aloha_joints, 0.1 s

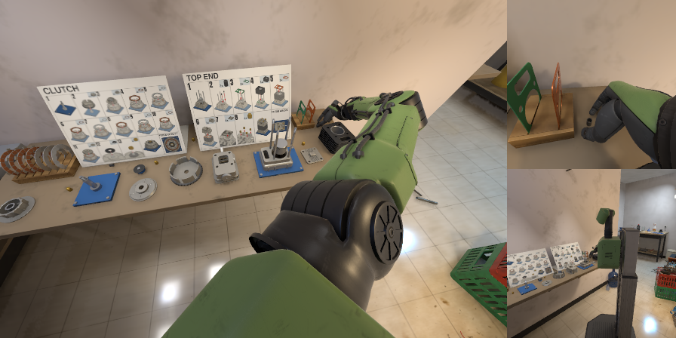R joints -49 85 43 23 151, 302 -786 15, 41 19 -89, 41 -91 0, 17, tips 16 24 125, 15 69 126, 7 44 74, -10 40 66. Torso joints 602. Base. Head -49 54. Camera 98 -54 567, 38 -44 -81, -75 -66 0
[-0.853, 1.486, 0.754, 0.408, 2.638, 0.18, 0.016, 0.024, 0.125, 0.015, 0.069, 0.126, 0.007, 0.044, 0.074, -0.010, 0.040, 0.066, 0.602, 0.000, 0.000, 0.000, -0.850, 0.950]

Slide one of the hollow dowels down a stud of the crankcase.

[-0.853, 1.481, 0.765, 0.389, 2.640, 0.24, 0.013, 0.020, 0.125, 0.014, 0.071, 0.126, 0.007, 0.044, 0.075, -0.010, 0.041, 0.066, 0.602, 0.000, 0.000, 0.000, -0.848, 0.950]
